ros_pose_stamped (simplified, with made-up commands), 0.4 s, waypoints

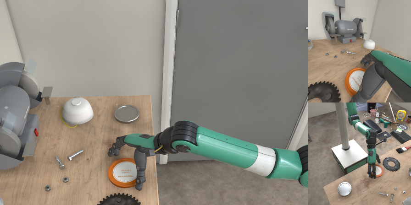R 781 -149 907, 37 17 -91, 54 -84 6, 119, tips 21 -19 149, 30 135 151, 6 135 152. Camera 740 522 1760, -5 -76 -65, -100 6 2
pose: {position: {x: 0.7807, y: -0.1493, z: 0.9068}, orientation: {x: -0.936, y: -0.281, z: -0.207, w: 0.030}}
gripper: {position: 0.1190}
thumb: {thumb_x: 0.0213, thumb_y: -0.0190, thumb_z: 0.1492}
index: {index_x: 0.0300, index_y: 0.1349, index_z: 0.1508}
middle: {middle_x: 0.0058, middle_y: 0.1350, middle_z: 0.1521}

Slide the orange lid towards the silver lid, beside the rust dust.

pose: {position: {x: 0.7813, y: -0.1487, z: 0.9038}, orientation: {x: -0.936, y: -0.281, z: -0.208, w: 0.030}}
thumb: {thumb_x: 0.0213, thumb_y: -0.0130, thumb_z: 0.1522}
index: {index_x: 0.0300, index_y: 0.1289, index_z: 0.1538}
middle: {middle_x: 0.0058, middle_y: 0.1291, middle_z: 0.1541}
